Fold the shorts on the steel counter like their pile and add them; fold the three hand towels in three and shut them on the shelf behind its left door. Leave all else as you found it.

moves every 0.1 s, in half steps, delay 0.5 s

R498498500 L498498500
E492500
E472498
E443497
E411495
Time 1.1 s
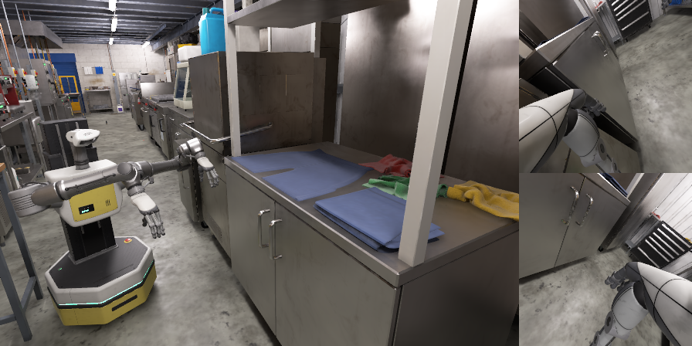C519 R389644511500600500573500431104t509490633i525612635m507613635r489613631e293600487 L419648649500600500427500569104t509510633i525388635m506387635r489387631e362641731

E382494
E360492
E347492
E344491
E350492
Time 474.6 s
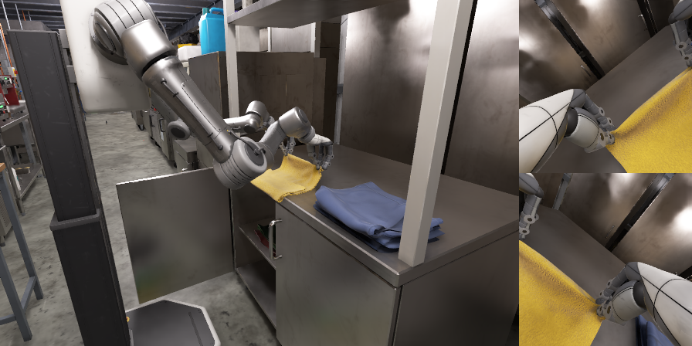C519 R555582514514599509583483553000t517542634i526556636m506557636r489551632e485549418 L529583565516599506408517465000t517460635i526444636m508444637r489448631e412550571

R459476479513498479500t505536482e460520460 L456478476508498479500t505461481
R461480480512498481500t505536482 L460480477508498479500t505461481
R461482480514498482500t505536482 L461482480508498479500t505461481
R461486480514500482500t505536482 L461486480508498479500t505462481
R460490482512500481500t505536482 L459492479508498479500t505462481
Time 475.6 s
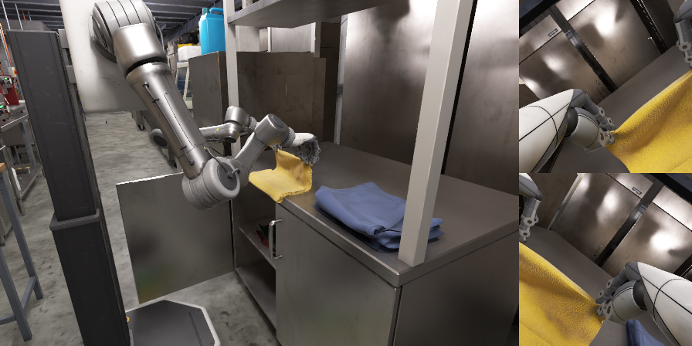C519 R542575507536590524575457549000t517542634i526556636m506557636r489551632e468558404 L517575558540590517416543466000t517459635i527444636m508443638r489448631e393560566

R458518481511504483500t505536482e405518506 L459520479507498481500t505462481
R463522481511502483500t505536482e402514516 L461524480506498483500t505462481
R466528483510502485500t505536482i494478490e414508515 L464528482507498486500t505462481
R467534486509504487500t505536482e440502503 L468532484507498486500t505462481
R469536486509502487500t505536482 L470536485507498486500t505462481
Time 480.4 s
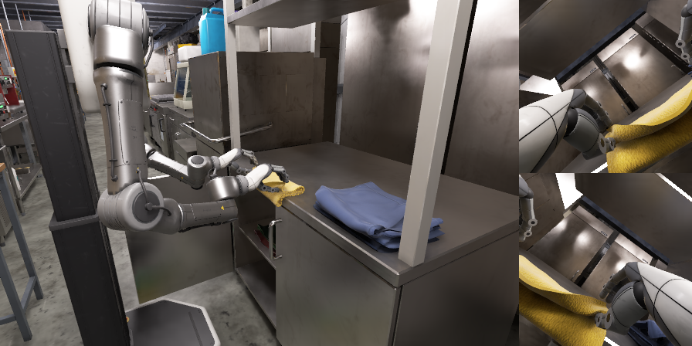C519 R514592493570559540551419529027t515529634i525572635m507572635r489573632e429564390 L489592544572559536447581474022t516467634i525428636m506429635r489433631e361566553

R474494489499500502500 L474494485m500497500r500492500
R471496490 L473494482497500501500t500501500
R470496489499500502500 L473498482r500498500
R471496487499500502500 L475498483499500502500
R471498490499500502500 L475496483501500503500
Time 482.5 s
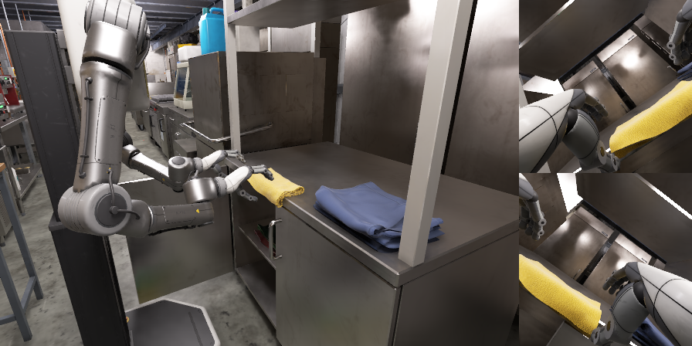C519 R498593486569561539553421530075t511505634i525597635m507597635r488597632e417560382 L474593534571561535445579473077t511495634i525402636m506402636r489402632e348565548

R512518506 L514516507
R514516507 L515516510
R516516508 L515516510
R515514510 L516512508
R517510511 L518510509
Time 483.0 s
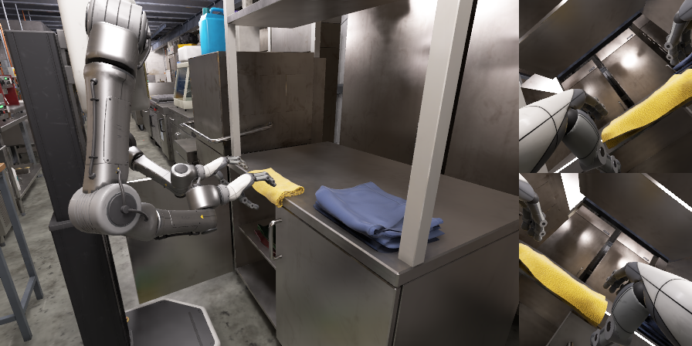C519 R499599486568562539554421531080t511503633i525599635m507599635r488600632e421561382 L475599534571561535445579473081t511498634i525401636m506401636r489400632e351565548

R520506510 L518506509
R520500510e507506517 L520502510
R521498511 L521498511
R521498511 L521498511
R521498511 L521498511
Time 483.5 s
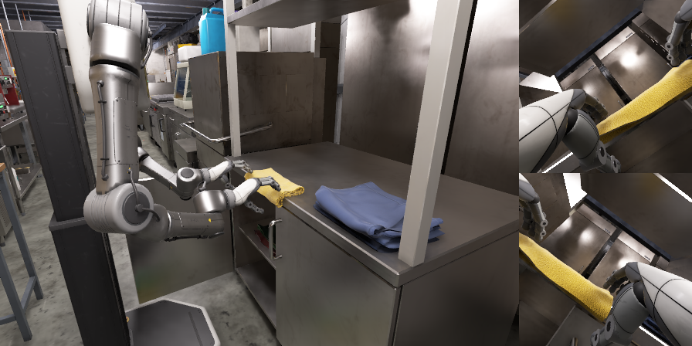C519 R504604488568562539554421531081t511503633i525599635m507599635r488600632e426562386 L480604537571561535445579473081t511498634i525401636m506401636r489400632e357566549

R521498511 L521498511
R521498511 L521498513
R521498511 L521498513
R516496508 L516496508
hold
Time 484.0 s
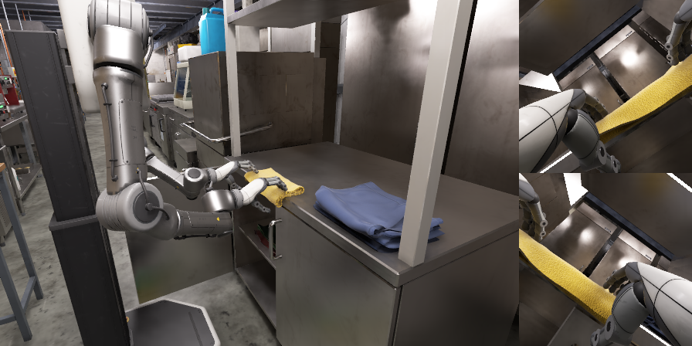C519 R510605491568562539554422531081t511503633i525599635m507599635r488600632e430564390 L486605540571561535445579473081t511498634i525401636m506401636r489400632e362567550

L500498500
hold
hold
R497498501t501506500i500497500m500496500r500497500 L497496501t500499500i500502500m500503500r500503500
R497496501t501507500i500495500m500495500r500496500 L496494500t501497500i500504500m500505500r500504500
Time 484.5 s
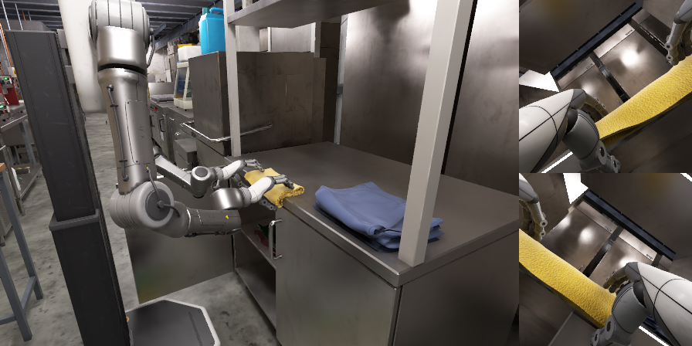C519 R516605494568562539554421531081t511503633i525599635m507599635r488600632e434564393 L492605542571561535445579473081t511498634i525401636m506401636r489400632e367567551

R496494498t501507500i500495500m500495500r500496500 L494494499r500504500
R495492497t501506500i500495500m500495500r500496500 L495494497t500497500i500504500m500505500r500504500
R495492497t501505500i500495500m500495500r500496500 L495494497t501497500i500504500m500505500r500505500
R496492498t501505500i500495500m500495500r500495500 L496494498i500504500m500505500r500505500
R496494498t501504500i500495500m500495500r500495500 L496494498t501497500i500504500m500505500r500505500
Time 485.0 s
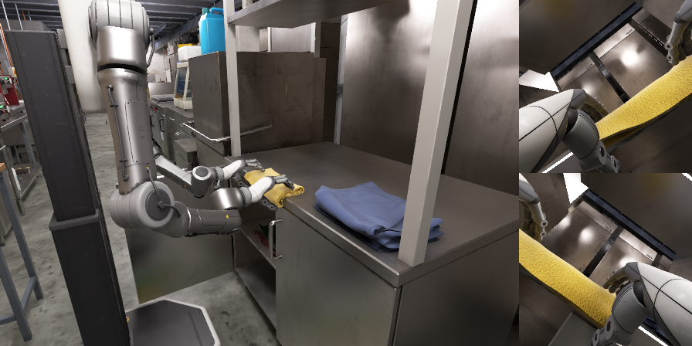C519 R516605494568562539554422531078t511504634i525599635m507598635r488599632e434564393 L492605543571562535445579473081t511498634i525401636m506401636r489401632e367567551

R496494498t501504501i500495500m500495500r500495500 L496494498t501496500i500504500m500505500r500505500
R496494498i500495500m500495500r500495500 L496494500i500504500m500505500r500505500
R496492498t501503500i500495500m500495500r500495500 L496494500t501496500i500505500m500505500r500505500
R496492500t501504500i500495500m500495500r500495500 L495494497t501496500i500505500m500506500r500505500
R496494500i500495500m500495500r500495500 L495492497t501496500i500505500m500506500r500505500
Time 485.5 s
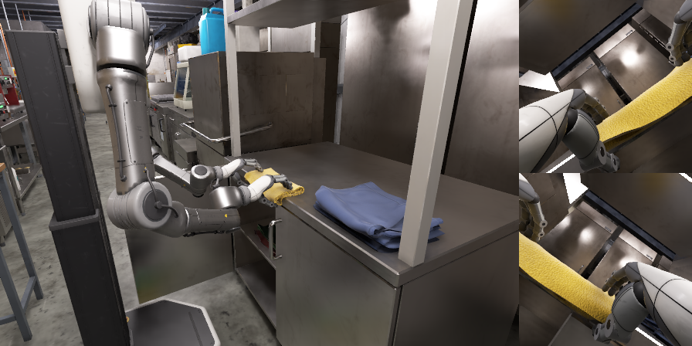C519 R515603494568562539554422531060t513514633i525590635m507590635r489592632e433564392 L491603542571562535445579473068t511493634i525408636m506410636r489408632e366567551

R495494497t501504500i500495500m500495500r500494500 L496492498t501495500i500505500m500506500r500505500
R495494497t501504500i500495500m500495500r500494500 L496494498t501495500i500506500m500506500r500505500
R496494498498502499500t501504500i500495500m500495500r500494500 L496494498t501495500i500506500m500506500r500506500
R496494500t501504500i500495500m500495500r500494500 L496494500t501495500i500506500m500506500r500506500
R494494499501500498500t501504500i500495500m500495500r500494500 L496494500t501495500i500506500m500506500r500506500
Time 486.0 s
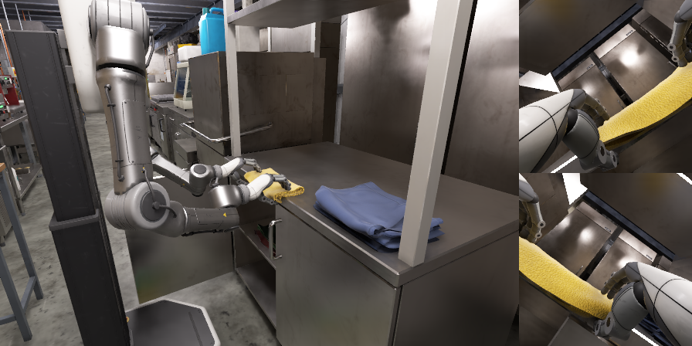C519 R515602494568562539554422531046t513519634i525582635m507582635r489584632e432564392 L491602542571562535445579473055t512488634i525415636m506418636r489416632e365567551

R495492497t501504500i500495500m500495500r500494500 L495494497t501495500i500506500m500506500r500506500
R496492498t501504500i500495500m500495500r500494500 L495494497t501495500i500506500m500506499r500506500
R496494498t501505500i500495500m500495500r500494500 L495494497t501495500i500506500m500506499r500506500
R496494498t501505500i500494500m500495500r500494500 L496494500t501495500i500506499m500506499r500506500
R496494498t501505500i500494500m500495500r500494500 L496494500t501495500i500506500m500505500r500506500
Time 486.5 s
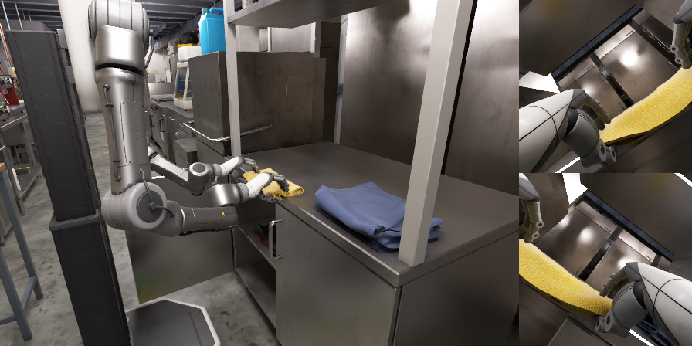C519 R514601493568562538554422531033t514525634i525574635m507574635r489574632e430564392 L490601542571562535445579473038t514480634i525424636m506427636r489425632e364566551

R496494500t501505500i500494500m500494500r500494499 L496494498t501495500i500505500m500505500r500506500
R496494500t501506500i500493500m500494500r500494499 L496494498t501495500i500505500m500505500r500506500
R496494498t501507499i500492499m500493499r500494500 Lt501494500i500506499m500506499r500506499
Rt501503499i500491499m500493499r500495500 Lt501494500i500506500m500507499r500506499
Ri499492498m499492499r500494500 L498498499t501493500i500506500m500507499r500506500
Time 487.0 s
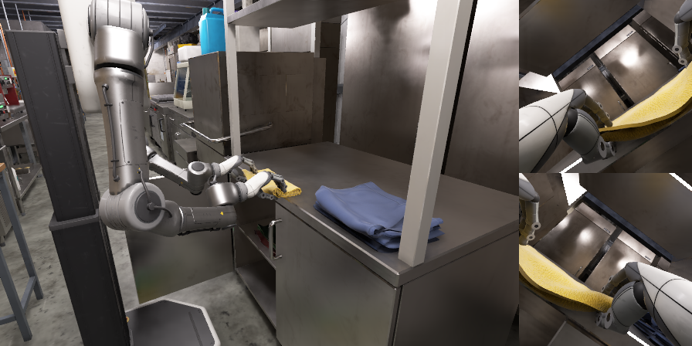C519 R513599493569561539553421531019t515531634i525566636m507566636r489564632e430564391 L489600541571562535445579473022t515473634i525434636m506436635r489435632e363566551

Ri499496499m499492499 Lt501497499i500507499m500508498r500505500
Rt501508498i499495498m500497498 Lt501493499i499504499m500504498
Rt503521495i497488496m500495496 Lt503479494i497510496m499508496
Rt504534488i496481492m499491494 Lt504466488i496516493m499511494
Rt505541483i494477489m499487493 Lt505459482i495521490m499515492
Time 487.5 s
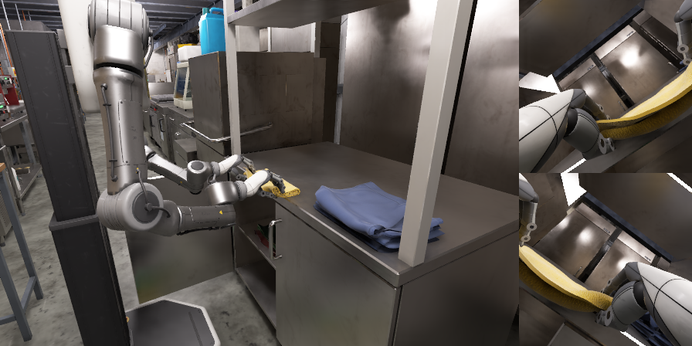C519 R513598493569561539553421531013t515531635i526560637m507560637r489556632e429564390 L489599541571562535445579473012t515468635i525441636m507441637r489444631e362566551

Rt505540483 Lt505460482
Rt505539484r500498499 Lt505461483
Rt505539484i494478490m497487494 Lt505460483
Rt505540483 Lt505460482i494521490
Rt505540483i493477489m497486493 Lt505460482m495516492
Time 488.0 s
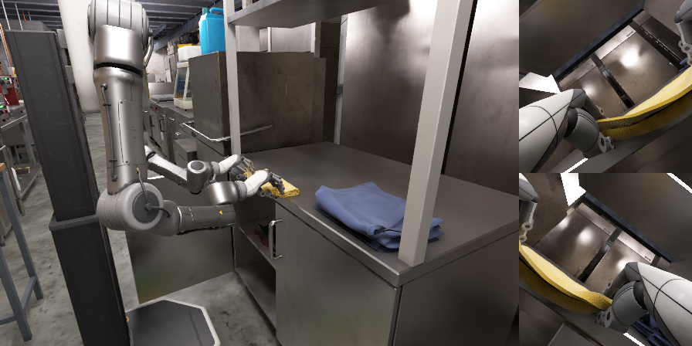C519 R513598493569561539553421531010t515531635i524556636m507557636r489553632e429564390 L489598541571561535445579473007t516467635i526445636m507442637r489447632e362566551

Rt505541483m499485493 Lt505460483
Rt505541483 Lt505460482
Rt505541483 Lt505460482
Rt505542482 Lt505460482
Rt506542482 Lt505460482
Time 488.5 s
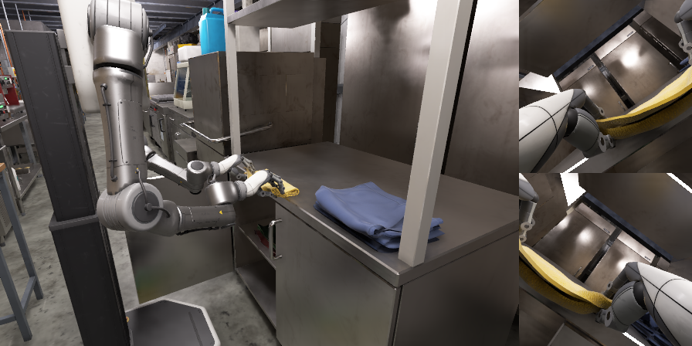C519 R513598493569561539553421530008t515532635i526554636m507557636r488554632e429564390 L489598541571561535445579473006t516466635i526445636m510442637r489447632e362566551

Rt505542482 Lt505460482
R499494502496500503500t505542482 L499494502498498504500t505460482
R499478506493500510500t505542482 L500476504495498509500t505460482
R499464511491500513500t505542482 L500462509491498513500t505460482
R495458513490500515500t506542482 L495458513489500517500t505460482
R494458517490500515500t506542482e416510576 L493458519491500518500t505460482
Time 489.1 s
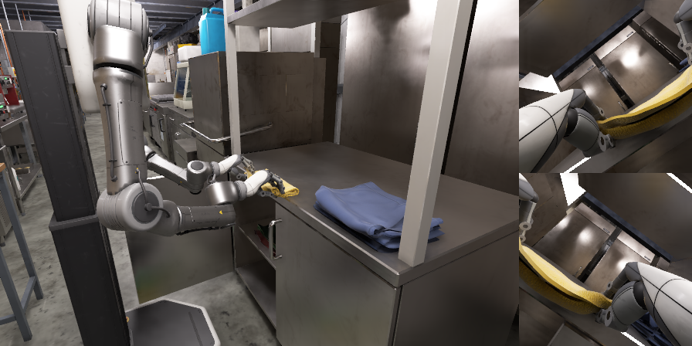C519 R513598493569561539553421530007t515532635i526554636m510556637r488554632e429564390 L489598541571561535445579473006t516465635i526445636m507442637r489448632e362566551

R493458523493500514500t506542482e456508561 L493460523492500516500t505460482i494522490
R493462528490500515500t506542482m496486493e513506522 L493464528492498516500t505460482m499516492
R493468528489500517500t506542482e555506497 L493468528492498516500t505459482
R491470527488500519500t506543482e575504489 L491466527494500517500t506458482
R488470528488500519500t506543482e576502500 L491466527493500519500t506458482
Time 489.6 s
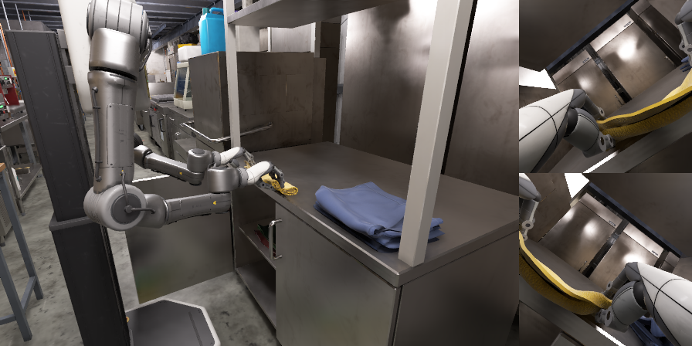C519 R513592495561571534562430535007t515532635i526554636m510556637r488554632e417566398 L488592543563571531436570468005t516465635i525445636m507443637r489448632e358567547

R487474525488500514500t506543482m496486493e554502512 L491472522492500516500t506458481
R493484514t506543481 L494484512t506458481
Rt506543481 Lt506458481
Rt506543481 L497496496502498501500t506458481
Rt506543481 Lt506458481
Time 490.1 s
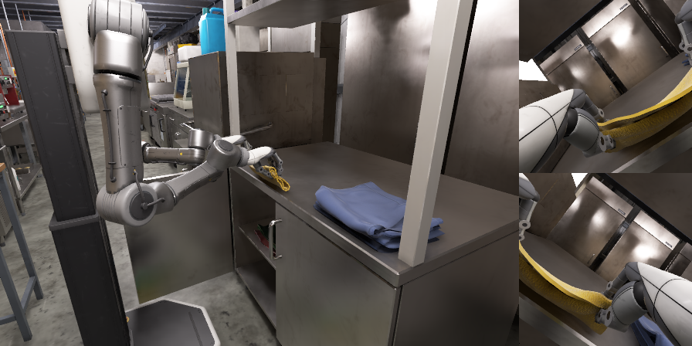C519 R510583502549583528572443541007t515532635i526553636m510556636r488553632e421568404 L486583551551582525426557463004t516467635i525447635m502446636r489449631e357567547

Rt506543481 Lt506458481
Rt506543481 L500500500t506458481
Rt506543481 Lt506458481
Rt506543481 Lt506458481
Rt506543481 Lt506458481
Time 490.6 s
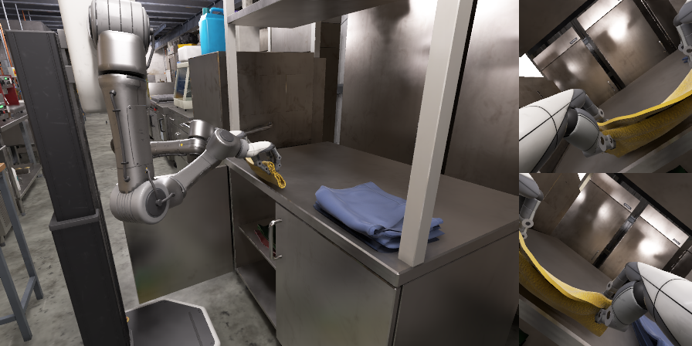C519 R509581505545586525574448543007t515532635i526553636m510556636r488553632e427568406 L485580553546586523423551461004t516467636i525447635m502446636r489449631e358566551

Rt506543481 L498498499t506458481
Rt506543481 Lt506458481
Rt506543481 Lt506458481
Rt506543481 Lt506458481
Rt506543481 Lt506458481 B494498506
Rt506543481 Lt506458481 B483493518
Rt506543481 Lt506458481 B469487532
Rt506543481 Lt506458481 B458482543
R493494492t506543481 Lt506458481 B450479551
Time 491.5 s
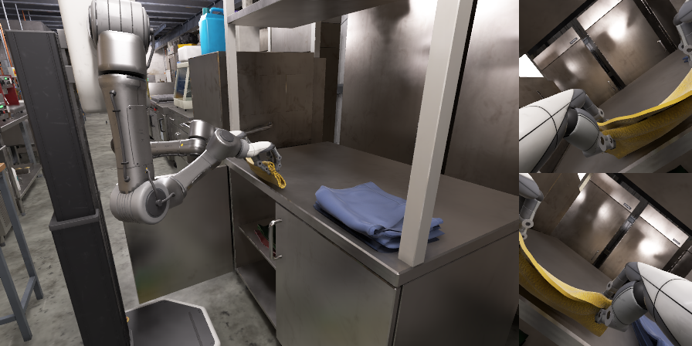C519 R509581505545586525574448543007t515532635i526553636m510556636r488553632e428568406 L485581553546586523424551461004t516467636i525447635m502446636r489449631e359566551

Rt506543481 Lt506458481 B446477555
R503500499499498502500t506543481 Lt506458481 B448477554
Rt506543482 Lt506458481 B454480548
Rt506543482 Lt506458481 B464484538
Rt506543482 Lt506458481 B476490526
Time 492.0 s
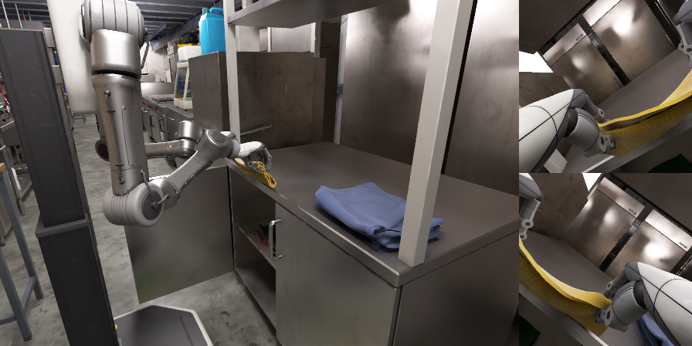C519 R497581506543586528570449549007t515532635i526553636m510556636r488553632e424568400 L469581552544586527427551455004t516467635i525447635m502446636r489449631e343566538

Rt506543482m496485493 Lt506458481 B489496512
Rt506543482 Lt506458481
Rt506543481 Lt506458481
Rt506543481 Lt506458481
Rt506543481 Lt506458481
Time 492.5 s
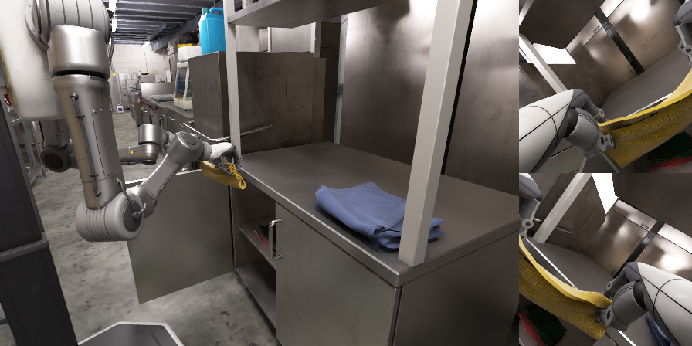C519 R471580503537586536560449561007t515532635i526554636m509556636r488553632e420568387 L435580543538586535437552443004t516467635i525447635m502446636r489449631e314566508

Rt506543481 Lt506458481
Rt506543481 Lt506458481
Rt506543481 Lt506458481
Rt506543481 Lt506458481
Rt506543481 Lt506458481
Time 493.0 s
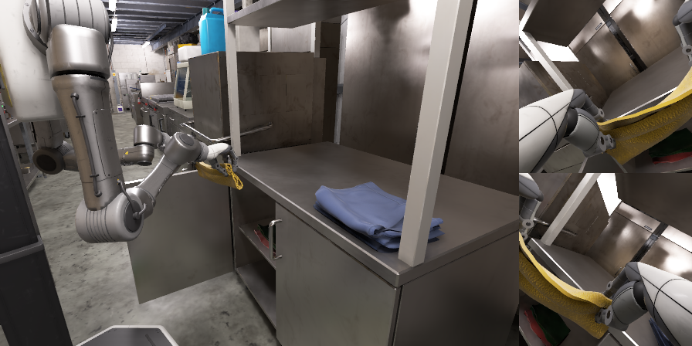C519 R469581504535586536559449563007t515532636i526554636m504555637r488553632e420568386 L432581543537586535438551441004t516467635i525447635m502446636r489449631e311566505

Rt506543481 Lt506458481
Rt506543481 Lt506458481
Rt506543481 Lt506458481
Rt506543481 L499498499t506458481
Rt506543481e503508503 Lt506458481e503506503
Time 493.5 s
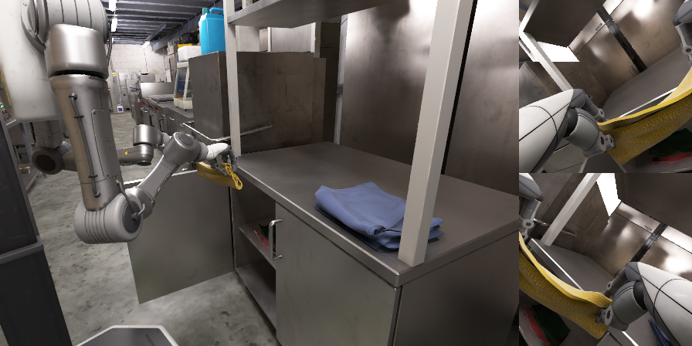C519 R469581504535586536559449563007t515532636i526554636m504555637r488553632e420568385 L432581543537586535438551441004t516467635i525447635m502446636r489449631e311566504

Rt506543481e506514503 Lt506458481e504514504
R499496499t506543481e507518504 Lt506458481e506518506
Rt506543481e507522507 Lt506458481e506522506
Rt506543481e507526507 L499496499t506458481e507526507
Rt506543481e509530508 Lt506458481e509530508
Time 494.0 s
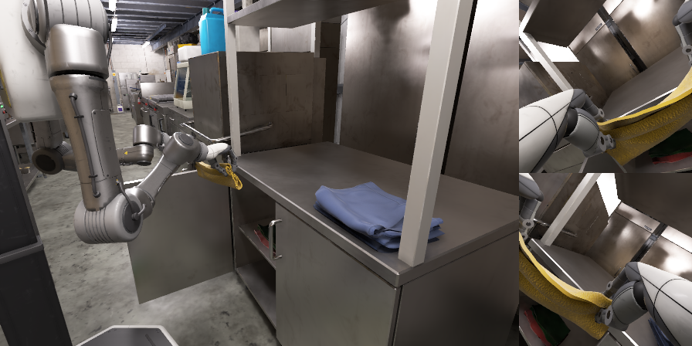C519 R469581504535586536559449563007t515532636i526554636m504555637r488553632e420568385 L432580542537586535438551441004t516467635i525447635m502446636r489449631e311566504

Rt506543481e510534510 Lt506458481e512534508
Rt506543481e513538512 Lt506458481e513538510
Rt506543481e513540515 Lt506458481e514540511
Rt506543481e513542515 Lt506458481e517542511
Rt506543481e513542518 Lt506458481e520542511
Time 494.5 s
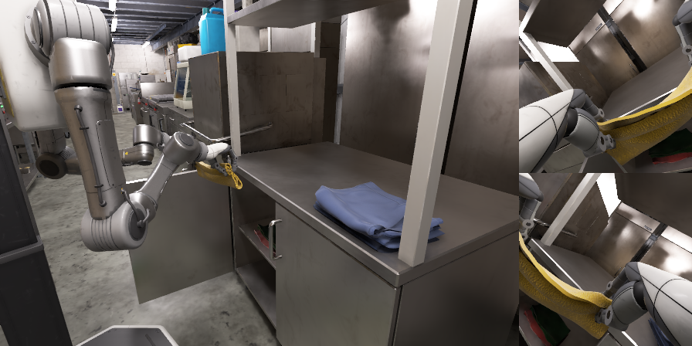C519 R469581504535586537559449563007t515532636i526554636m504555637r488553632e421573386 L432580543538586535438551441004t516467635i525447635m502446636r489449631e312571506

Rt506543481e513542521 Lt506458481e520542511
Rt506543481e513540521 Lt506458481e522540512
Rt506543481e512540522 Lt506458481e523540511
Rt506543481e513540524 Lt506458481e526542511
Rt506543481e513540527 Lt506458481e527542512
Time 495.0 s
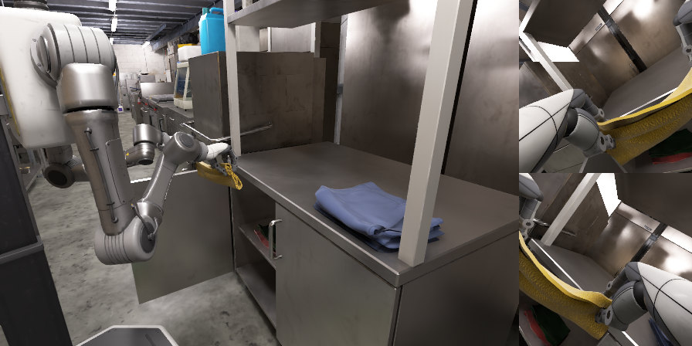C519 R469581504535586537559449563007t515532636i526554636m504556637r488553632e424583389 L432580543537586535438551441004t516467635i525447635m502446636r489449631e315581509

Rt506543481e513540527 Lt506458481e527540512
Rt506543481e515538528 Lt506458481e529540513
Rt506543481e513538529 Lt506458481e530540512
Rt506543481e515538531 Lt506458481e531538513
Rt506543481e513532527 Lt506458481e527532512
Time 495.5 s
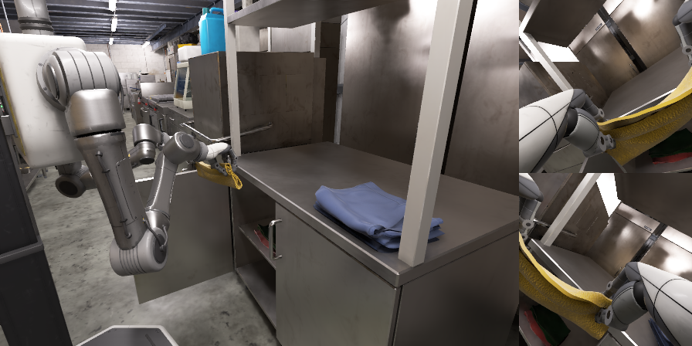C519 R469581504535586537559449563007t515532636i526554636m504556637r488553632e428594395 L432580542538586535438551441004t516467635i525447635m502446636r489449631e320592512

R499500499t506543481e509524522 Lt506458481e523524508
Rt506543481e506518517 L499500499t506458481e517518505
Rt506543481 Lt506458481e513514504
Rt506543481 Lt506458481
Rt506543481 Lt506458481
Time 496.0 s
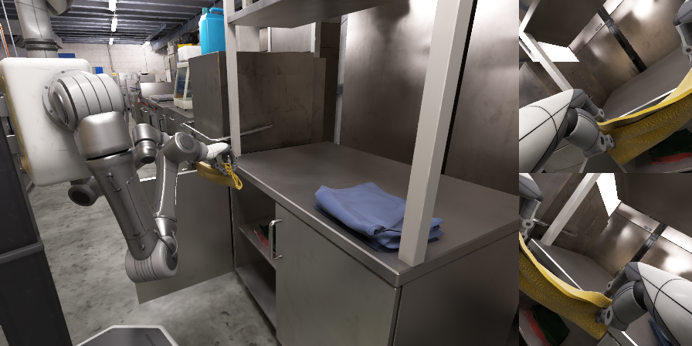C519 R469581504536586537559449563007t515532636i526554636m504556637r488553632e431605402 L432580543538586535438551441004t516467635i525447635m502446636r489449631e327602515

Rt506543481 Lt506458481
Rt506543481 Lt506458481
Rt506543481 Lt506458481
Rt506543481 Lt506458481
Rt506543481 Lt506458481
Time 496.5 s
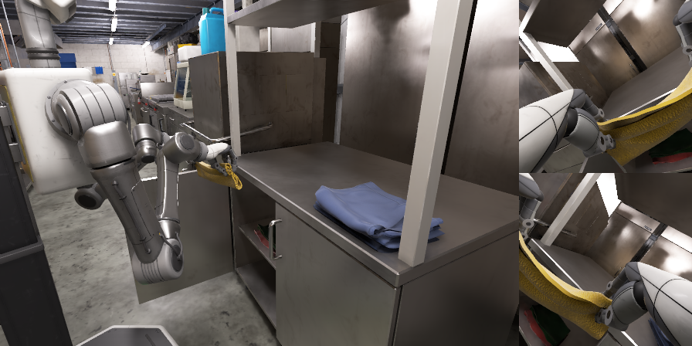C519 R469581504535586537559449563007t515532636i526554636m504556637r488553632e433609406 L432580543537586535438551441004t516467635i525447635m502446636r489449631e331607517

Rt506543481 Lt506458481
R499502499t506543481 L500502497t506458481
R499506499t506543481e503510503 L500506497t506458481e504510501
R499512499t506543481e503518506 L499512499t506458481e506518503
R499520499t506543481e502524504 L499520499t506458481e503524503
R499526499t506543481e501528501 L499526499t506458481e501528501
R500532497t506543481e501536501 L499532499t506458481e503536500
R500538497t506543481e501540501 L499538499t506458481e501542499
R499544499t506543481e500542497 L499544499t506458481e497542497
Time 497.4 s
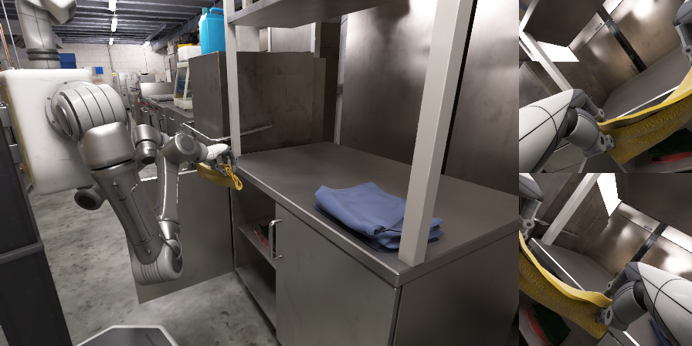C519 R469582504536586536559449563007t515532636i526554636m504556637r488553632e433610405 L432582542537586535438551441004t516467635i525447635m502446636r489449631e331608517

R499550499t506543481e497542492 L499550499t506458481e493542496
R499548499t506543481e497542494 L499548499t506458481e494542497
R499544499t506543481e499542499 L499544499t506458481e499542499
R499540499t506543481e501542501 L499538499t506458481e503542500
R499538499t506543481e501542501 L499538499t506458481e503542500
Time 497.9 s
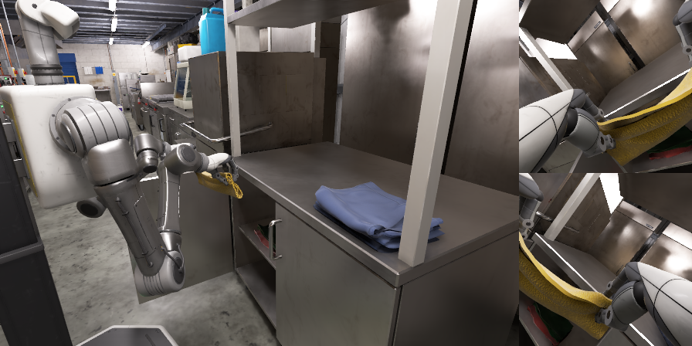C519 R469591504535586536559449563007t515532636i526554636m504556637r488553632e433618406 L432591542537586535438551441004t516467635i525447635m502446636r489449631e332616517

R499538499t506543481e501540501 L499538499t506458481e503542500
R499540499t506543481e500540500 L499540499t506458481e500542500
R499538499t506543481e501540501 L499538499t506458481e503540500
R500536500t506543481e502540504 L499536499t506458481e504540501
R500540500t506543481e501540501 L500540497t506458481e503542500
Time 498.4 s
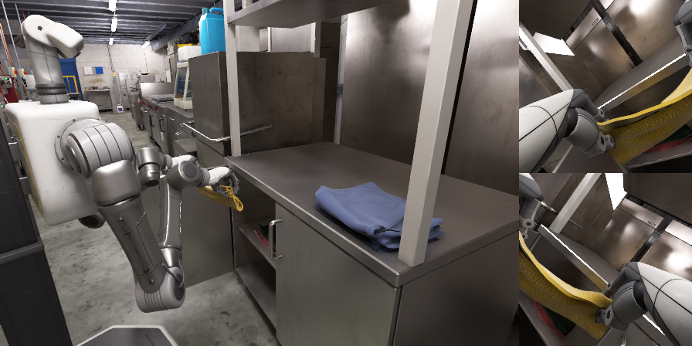C519 R469604504535586536559449563007t515532636i526554636m504556637r488553632e432630404 L432603543537586535438551441004t516467635i525447635m502446636r489449631e330627516

R499540499t506543481e501542501 L499540499t506458481e503542500
R500540497t506543481e500542500 L499540499t506458481e500542500
R500540497t506543481e500542500 L499540499t506458481e500542500
R499540499t506543481e501542501 L500540500t506458481e503542500
R499538499t506543481e502542504 L500538500t506458481e504542501
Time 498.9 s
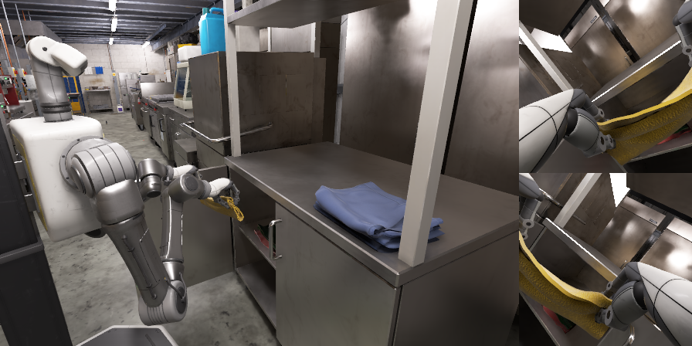C519 R469615504536586536559449563007t515532636i526554636m504556637r488553632e432641405 L432614542537586535438551441004t516467635i525447635m502446636r489449631e330638516

R499540499t506543481e500542500 L499540499t506458481e501542499
R499540499t506543481e500542500 L499540499t506458481e500542500
R499538499t506543481e501540501 L499538499t506458481e503540500
R499538499t506543481e501540501 L499538499t506458481e503540500
R499538499t506543481e501540501 L499538499t506458481e503540500
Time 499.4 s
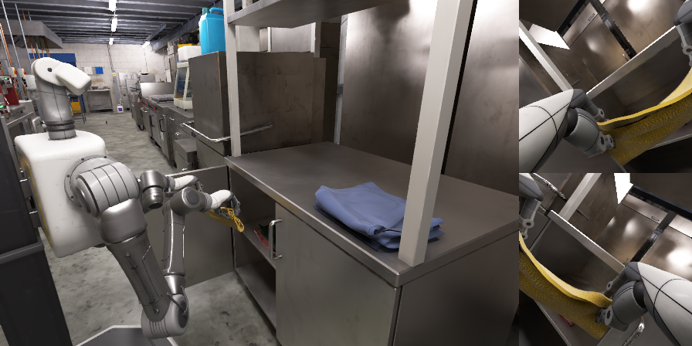C519 R469626504536586536559449563007t515532636i526554636m504556637r488553632e432652404 L432626543537586535438551441004t516467635i525447635m502446636r489449631e330650516

R499540499t506543481e500542500 L499540499t506458481e500542500
R500540500t506543481e501542501 L499540499t506458481e503542500
R500540500t506543481e501542501 L500540497t506458481e501542499
R499538499t506543481e501540501 L501538499t506458481e503540500
R499540499t506543481e500540500 L500540500t506458481e500540500
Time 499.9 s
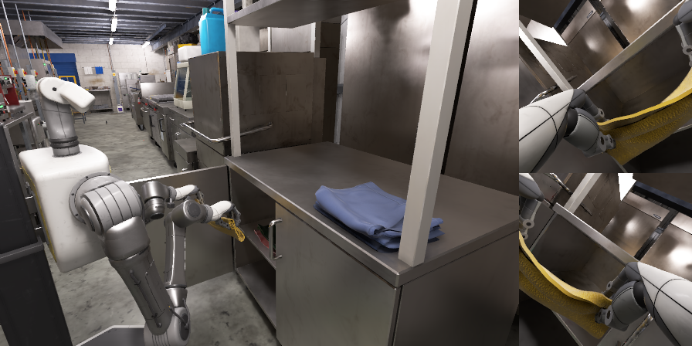C519 R469637504535586536559449563007t515532636i526554636m504556637r488553632e432663404 L432637543537586535438551441004t516467635i525447635m502446636r489449631e330661516

R500540497t506543481e499540499 L499540499t506458481e500540500
R500536497t506543481e501540501 L499536499t506458481e503540500
R499534499t506543481e502540504 L499534499t506458481e503540500
R500538500t506543481e501540501 L499538499t506458481e501540499
R500540500t506543481e501540501 L499538499t506458481e500540500
